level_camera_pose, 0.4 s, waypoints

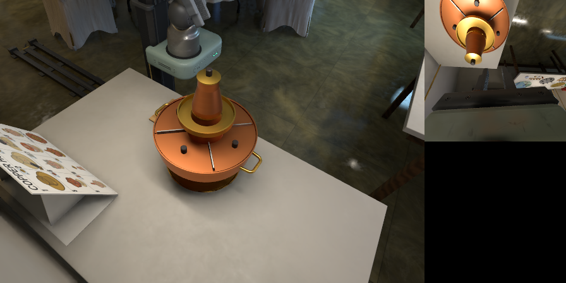R -9 287 586, 47 87 -17, 35 -1 94, 30. Base. Camera 1456, 5 79 61, 100 -6 0
R498572396547587483535499594030 B500500500

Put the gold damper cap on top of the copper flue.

done
